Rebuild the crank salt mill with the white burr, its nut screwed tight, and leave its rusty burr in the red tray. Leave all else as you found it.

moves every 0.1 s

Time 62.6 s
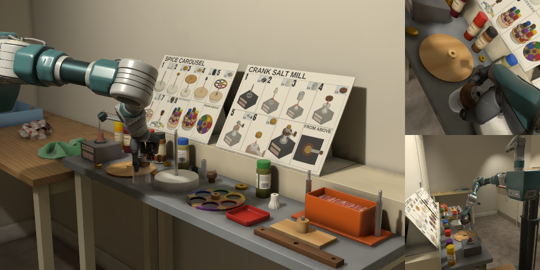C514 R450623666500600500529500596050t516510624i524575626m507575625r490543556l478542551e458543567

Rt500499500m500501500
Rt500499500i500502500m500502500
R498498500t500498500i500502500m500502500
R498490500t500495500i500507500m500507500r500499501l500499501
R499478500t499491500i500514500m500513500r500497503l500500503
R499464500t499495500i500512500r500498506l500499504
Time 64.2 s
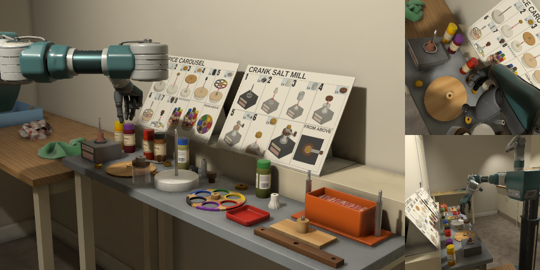C514 R433589691500600500529501596037t515520624i523572625m507572625r491540566l478539559e465534594

R467499548t500500501i500501500m500499500r499500500l500501500e499500564
R467500548t500506500i500498500m500497500r500500499l500500499e494501563
R466499548501500499500t499495501i500503501m500503501r500500501l500500501e489501562
R466500547r500500501e485502559
R467500547e482501555
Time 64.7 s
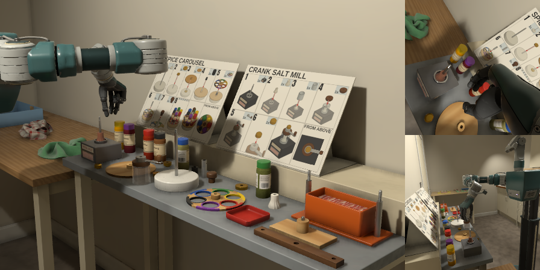C514 R416589715500600500529500596033t515523624i523571625m507571625r490540565l479539559e461534627

R469499544
R472501539
R481505526
R489508514
R496506505
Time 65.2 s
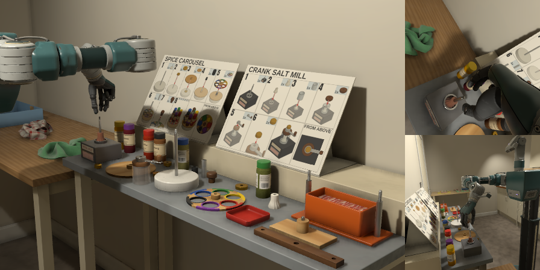C514 R404591732500600499529500596035t515521625i523572626m507572625r490540566l479539560e452535646

hold
R499500500
hold
hold
hold
R499510500t500504500i500498500m500499500
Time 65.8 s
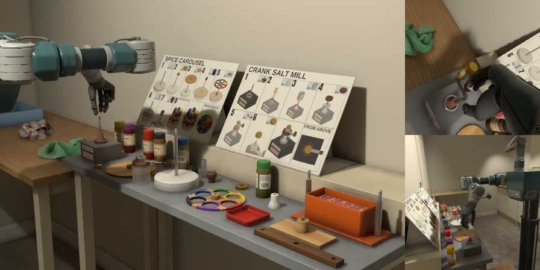C514 R404592732500600500529500596035t515521625i523572626m507572625r490540566l479539560e452536646

R499520500t501509498i500496499m500496499r500500499l500500499
R499527500t500504500i500498500m500498500r500500501l501500500
R498529500t500499500r500500501e498515501
R498530500r500500501l500500501e498514501
R498528499t500501500i500498500m500497500
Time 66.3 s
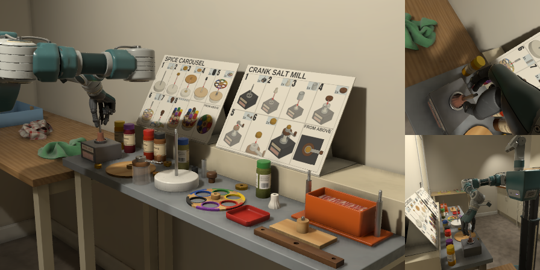C514 R404605732500600500529500596030t515525624i523569626m507570625r490540566l479539560e451543646

R499524499t500504500i500495500m500495500
R499518500i500495500m500495500
R498511500t500504500i500495500m500495500
Rt500504500i500495500m500495500
R499500500t500499500i500495500m500495500
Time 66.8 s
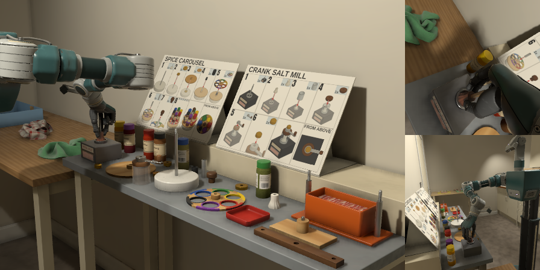C514 R404613732500600500529500596018t515529624i523563626m507562625r490540566l478539560e451548646

Ri500494500m500495500
Ri500494500m500499500
Ri500494500
hold
Rt500506499i499498499m499496499r500500499l501500499
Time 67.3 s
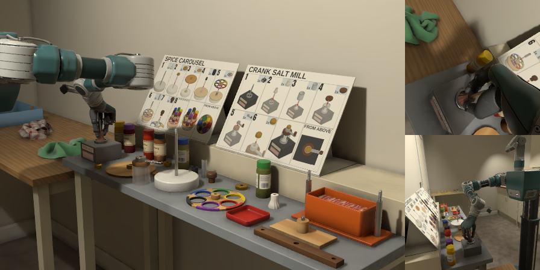C514 R404613733500600500529500596016t515527624i524556626m507560626r490540566l478539560e451548646

Rt501508498i499497498m499495498r500500497l501500497
hold
Rt500508498i499496498m500496498r500500497l500500497
Rt500509498i499495498m500495498r500500497l500500497
R499498500r500500497
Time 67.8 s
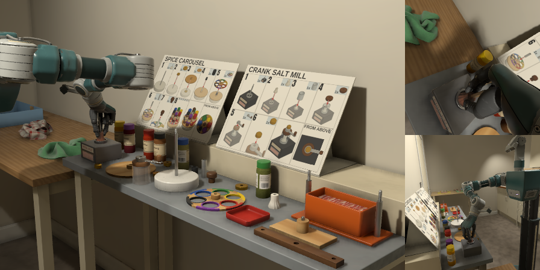C514 R404613733500600500529500596013t516529624i523556625m506559625r490540562l479539556e451548646

R499490500t499509498r500500497l501501498
R499479500r500500497l501501498
R499465500t499510498l500501498e503478500
R499455500r500501497l500500498e503471500
R499451500t499511497i499494498m500494497l500501498
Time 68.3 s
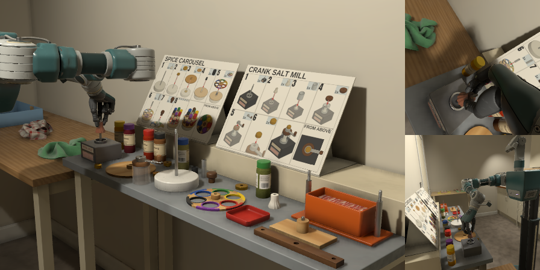C514 R404601732500600500529500596013t516529624i524556625m506559625r490540558l479540553e452540646

R499454501t499513496m500493497
R499465501r500501499l500501499
R498476500t500511497i499495498
R498487500t500513496m499492497r499501499
R498495500r499501499
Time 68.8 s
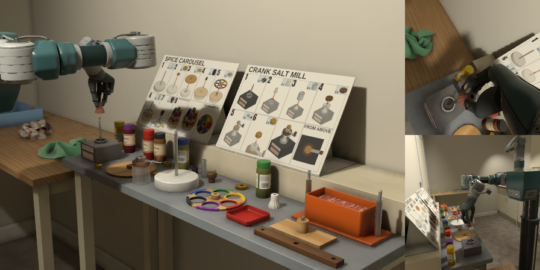C514 R404585732500600500529500596012t515530624i524555625m506559625r490542556l478542551e452532646

Rr499502499
Rm500492496
hold
hold
hold
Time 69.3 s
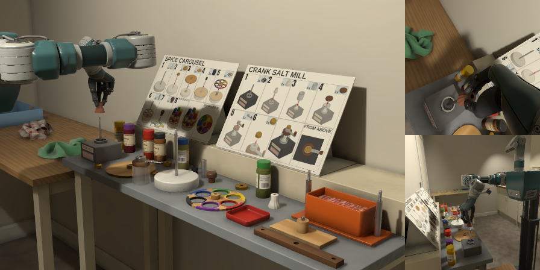C514 R404585732500600500529500596011t515530624i524555625m506559625r490543556l478542551e452532646

R498500500
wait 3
R505497493502501499500
R513495485504502497500
R524491476507504495500e517495468
R531489469510505494500e518496460
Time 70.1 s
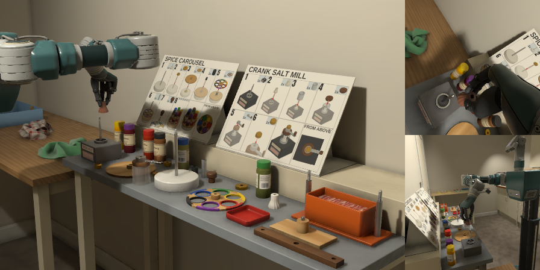C514 R410583728504600505532494595011t515530624i524555625m506559625r490543556l478542551e456532639

R536488465511506493500e521500449
R538488462512506493500e518501444
R538488462512506493500
R538487463512506492500
R538489462510506492500
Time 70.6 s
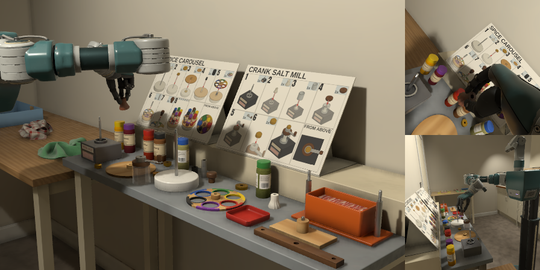C514 R431577710517595526539469587011t515530624i524555625m506559625r490543556l478542551e465533610

R538490462509506493500e501506438
R537491461508507494500e497504437
R537492460507507494500e492503437
R536493460505507494500e488503440
R536494460503506495500e483502442
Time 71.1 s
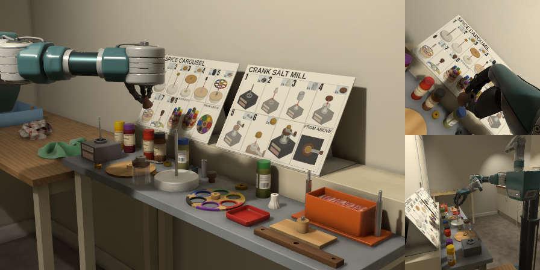C514 R452572690531588536544453576011t515530624i524555625m506559625r490543556l478542551e463535579

R535497459501506496500e480501445
R535497458499507496500
R534498458498507496500
R533499458497507497500i499496499m500491496
R534499457497507497500
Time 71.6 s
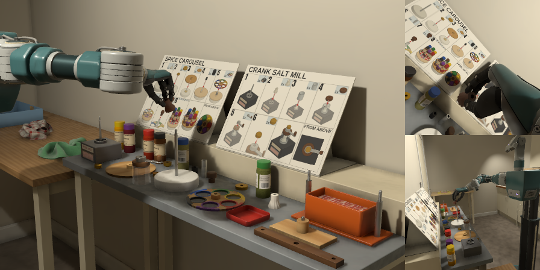C514 R471571668541586531550451571011t515530624i524555625m506559625r490543556l478542551e452535554

R534499457497507497500
R533501457497507498500
R533502457496507499500
R533505457496507501500e473502475
R533507457497507502500e475503479
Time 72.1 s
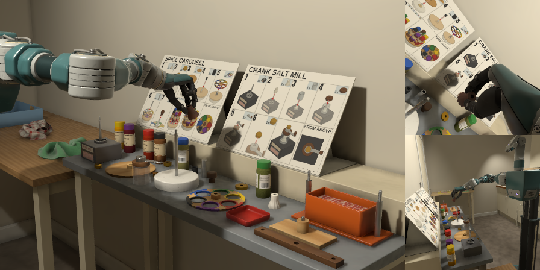C514 R488572648546586521556453568011t515530624i524555625m507559625r490543556l478542551e438536538

R531510457497506504500
R530513457497506505500
R530517457497506507500
R529518457498506509500
R529520457498506510500
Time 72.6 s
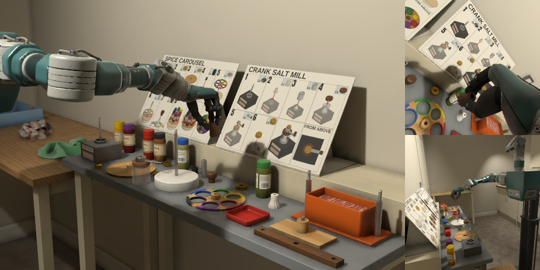C514 R505579626539591512567463564011t515530624i524555625m507559625r490543556l478542551e430535531

R528521458498506511500e499499499
R528522458497505511500
R527522459497505511500
R526525460498505512500
R525528462498506512500
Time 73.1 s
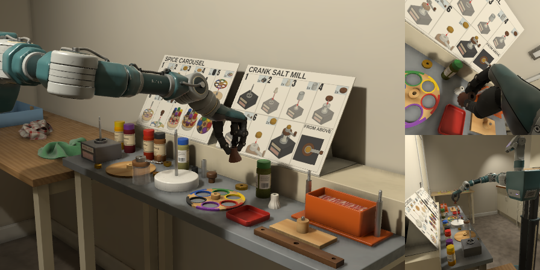C514 R521593602518598505580482557011t515530624i524555625m507559625r490543556l478542551e432534532

R521536468498505511500
R516543476497505509500
R509545486498504507500
R503543494498503506500
R499533498499502504500
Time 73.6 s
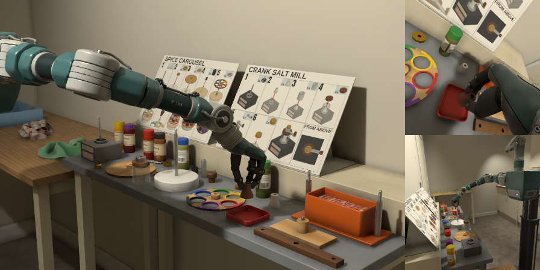C514 R529615591502600501586498551011t515530624i524555625m507559625r490543556l478542551e441535540

R498521500
R498509500
R498502501
hold
hold
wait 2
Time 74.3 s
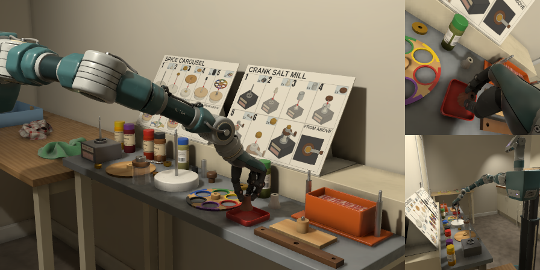C514 R529621591501600500586499551011t515530624i524555625m507559625r490543556l478542551e443536543

hold
R497497501
hold
Ri499497499m499490495
hold
hold
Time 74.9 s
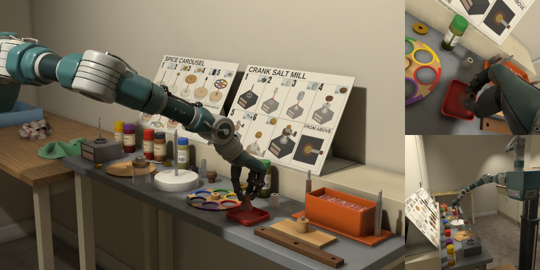C514 R529621591501600500586499551011t515530624i524555625m506559625r490543556l478542551e443536542

R498500501
R498502501
R498503501
R498504500
R498504500
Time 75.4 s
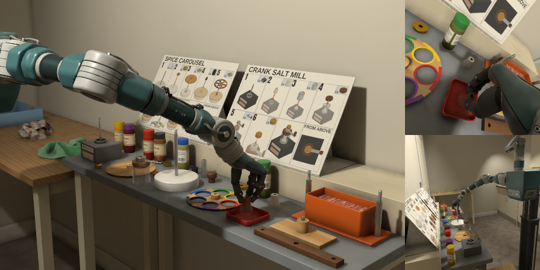C514 R529623591501600500586499551011t515530624i524555625m506559625r490543556l478542551e443537543

R498504500
R498504501
R498504501
R498503501
R497503501
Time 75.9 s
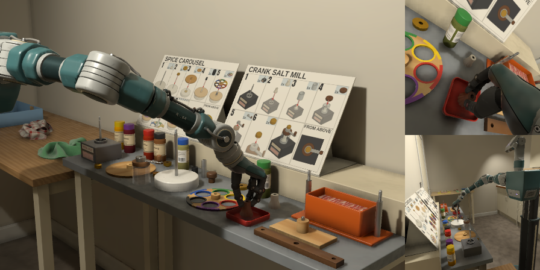C514 R529625591501600500586499551011t515530624i524555625m506559625r490543556l478542551e444537544

R497504501
R497504500
R498504500
R498504501
R498503501
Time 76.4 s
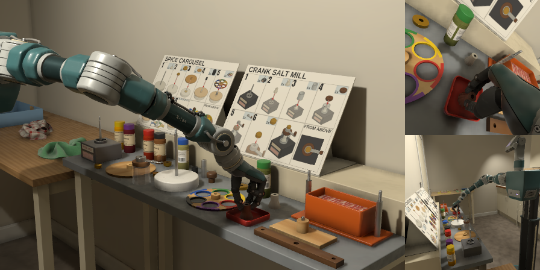C514 R529628591501600500586499551011t515530624i524555625m506558625r490543556l478542551e445538545

R497498501
hold
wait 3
Rt499514496
Rt499507498i500498499m500495498
Rt501500500i500499500m500499500
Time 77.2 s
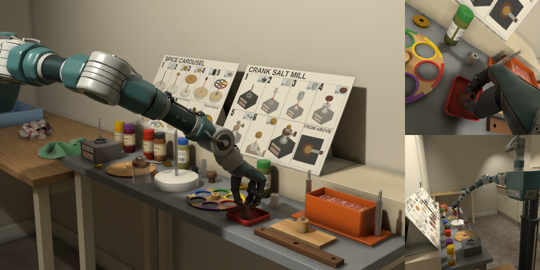C514 R529627591501600500586499551012t515530624i524555625m506559625r490543556l478542551e445538545

Rt500499500i500501500m500501500
Rt500499500i500502500m500502500
Rt500498500i500503500m500502500
Rt500497500i500503500m500503500
R498495500500501500500t500492500i500513500m500509500r500498504l500499503
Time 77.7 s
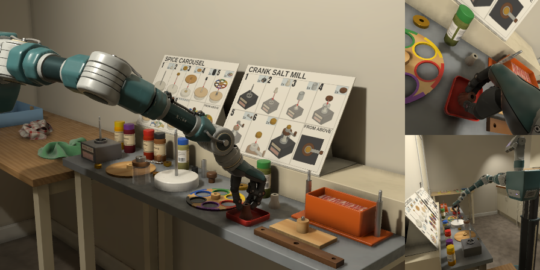C514 R529627591501600500586499551018t515527624i524558625m506561625r490543556l478542551e445538545

R498487501t500492500i500514500m500511500r500499503
R500477503t500496500r500498507l501498506
R504469507500501500500i500505500r500500504
R512472515500503501500t500501500r500500504l500500503
R524483525499505501500r500500502l500500502
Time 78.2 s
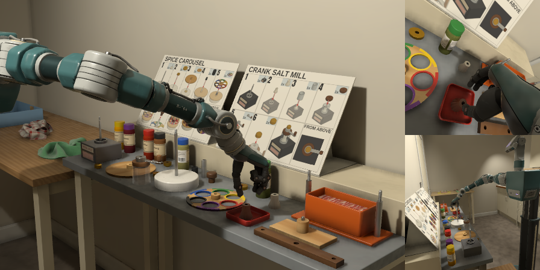C514 R531618593501600500587499549036t515520624i524572625m506572625r490541563l479539557e444536544

R532494533499506500500r500500502
R535498536500507500500
R532501532500507500500r500500501l501500501
R526505527499506499500r500499501
R517509518499504499500
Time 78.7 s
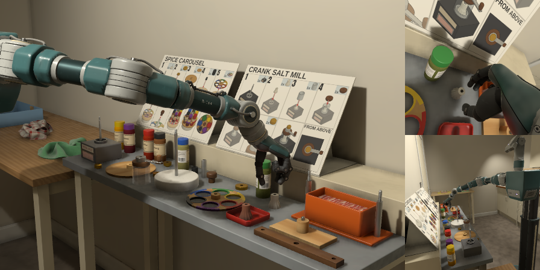C514 R548616610499600500592501538036t515521624i524572625m506572625r490541565l479539559e456542563

R508511509r500499501
R501510502
R498505500
hold
hold
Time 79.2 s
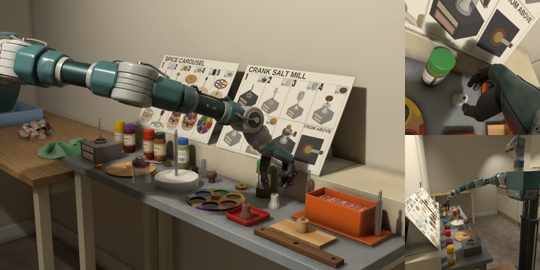C514 R551621612499600500593501537036t515521624i524572625m506572625r490540566l479539559e458545568

hold
R498507501t500501500m500499500
R499515501t500506499i499497499m500497499r500500499l500500499e503505511
R498518501t500502500i500498500m500498500r501500500l500499500
R499514501t500504500i500496500m500495500r500500501
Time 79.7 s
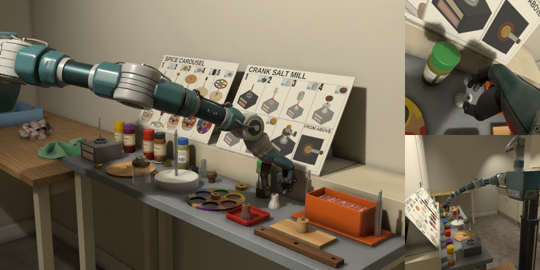C514 R551626613499600499593501537031t515524624i524570625m506570625r490540566l479539559e459546570

R497508500r500500501l500500501
R497502500t500503500i500496500m500495500
Rt500503500i500496500m500495500
Rt500503500i500496500m500495500
Rt500504500i500496500m500495500
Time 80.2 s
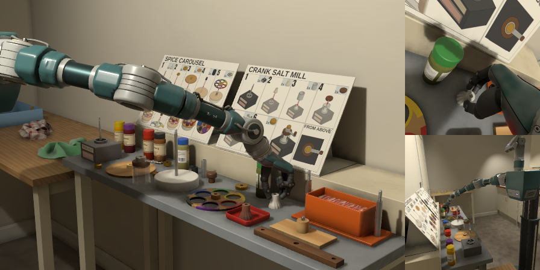C514 R551628612499600500593501537020t515528624i524564625m506562625r490540566l478539560e459547571

Rt500504500i500496500m500495500
Rt500504500i500496500m500495500
Rt500499500i500496500m501500500
Ri500495500m500501499
Rt500505499i499499500m500497499r500500499
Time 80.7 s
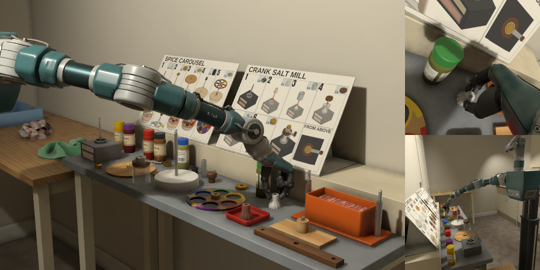C514 R551628613499600500593501537017t515528625i524559626m507560626r490540566l478539560e459547571

Rt501512497i499498499m500494498r500500497l501500498
hold
R498497500t501511497i499496498m500494498r500500497l501500497
R498489500r500500497l501500497
R498478500r500500497
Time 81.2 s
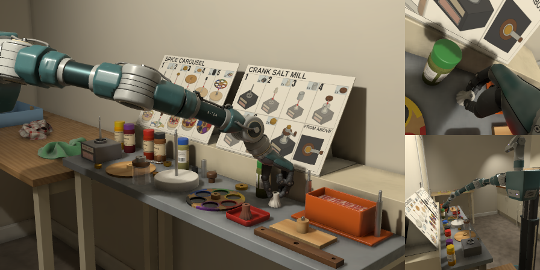C514 R551626612499600499593501537014t516530624i523560625m507559626r490540562l479539556e459546571

R498464501r500500497l500500498
R496454501r500500497l500500498
R493447503501500499500
R488446506501499497500t500512497i499495499m499493497r500501497l500501498
R478451513502498493500t501514496i499494498l500501498
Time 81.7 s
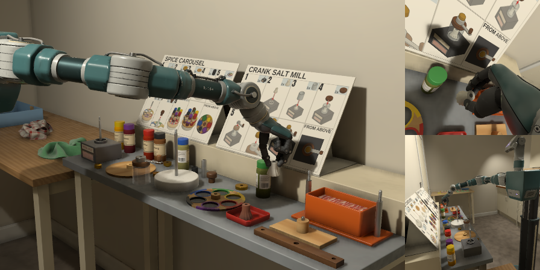C514 R548602614503600501593497538014t516531624i523560625m506559626r490540558l479540553e456539562

R467459519502497490500m499492496
R458467523503496488500r499501499l500501499
R455472525503495487500l500501499
R453475527504495487500t500514496r500501499
R453476527504495487500
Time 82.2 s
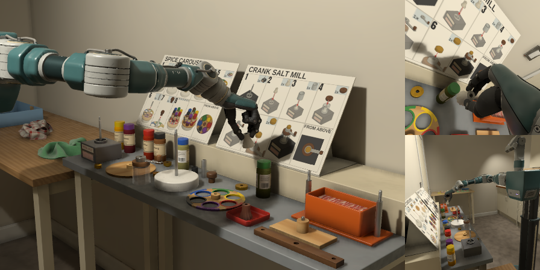C514 R528586626525597507587474543013t516531624i523560625m506558625r490541556l478541551e446536546

R453476528504495487500
R453477528503495487500r500502499l500501499
R454480529503495488500
R455482531504495490500
R455484532504495493500
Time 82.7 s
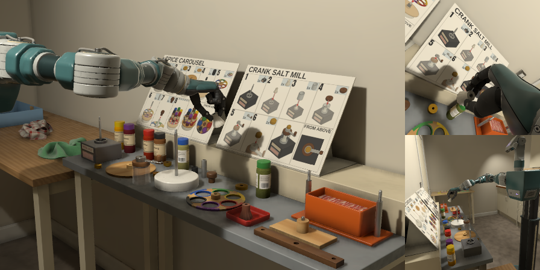C514 R505575641544588516575454547013t515531624i523560625m506558625r490543555l478542550e442535541

R456487534504494495500t500509498i500496499m500495498
R457490536504494497500
R458493538503494498500
R459495539503495500500
R460497540503494502500
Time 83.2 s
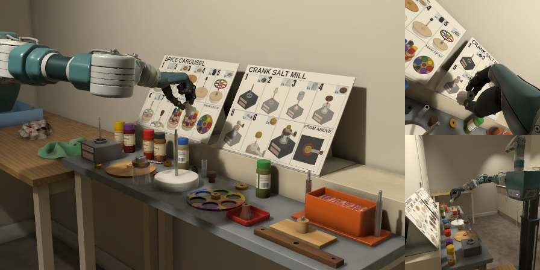C514 R484571660545585526569448551014t515530624i524560625m506558625r490543555l478542550e449536550

R460499541504494503500
R460499540504494503500e522497537
R460500540503494504500e521494542
R460498540502494504500t500511497e519495546
R459502540500495505500e519501548
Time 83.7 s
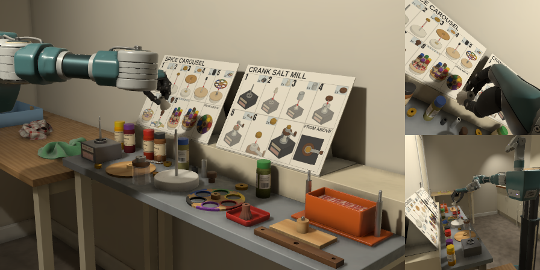C514 R463571681536587535566450556014t515530624i524560625m506558625r490543555l478542550e460536570

R459501540499495505500e516500552
R459502540497495505500e513498556
R459502539496495505500m500494497
R458504539494495506500t501513496i499495498m500493497
R458505538492495507500t501514496i499494498e500497560
